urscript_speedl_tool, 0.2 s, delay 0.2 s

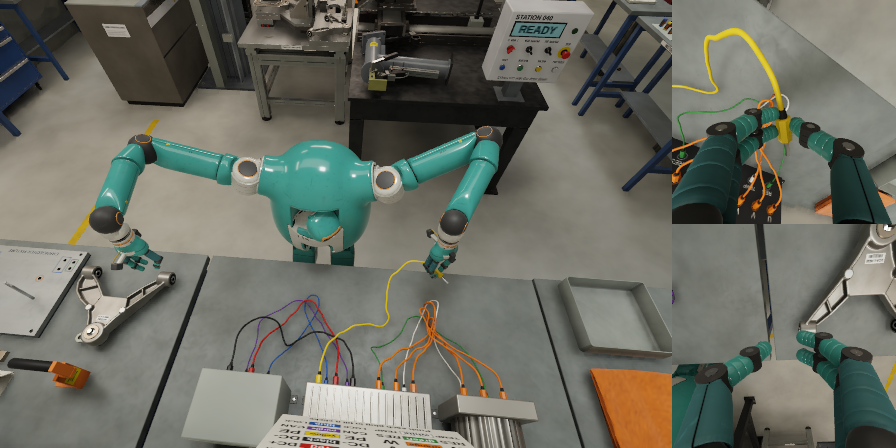R -590 896 507, 0 100 0, -100 0 9, 27, tips 0 -22 145, 12 22 146, -12 21 147. L 333 956 519, 4 99 -10, 92 1 40, 9, tips 0 14 144, 12 -13 146, -12 -12 146. Base. Camera 1972, 0 80 60, 100 0 0

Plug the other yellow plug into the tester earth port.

speedl(in_tool([0.000, 0.000, 0.000, 0.00, 0.00, 0.00]), a=5) # right
rq_move(202) # right
set_thumb([0.000, 0.000, 0.000]) # right
set_index([0.000, 0.000, 0.000]) # right
set_middle([0.000, 0.000, 0.000]) # right
speedl(in_tool([0.000, -0.003, -0.002, 0.00, 0.00, 0.00]), a=5) # left
rq_move(255) # left
set_thumb([0.000, 0.031, 0.021]) # left
set_index([0.000, -0.022, 0.014]) # left
set_middle([0.000, -0.027, 0.015]) # left
set_base([0.000, 0.000, 0.00])
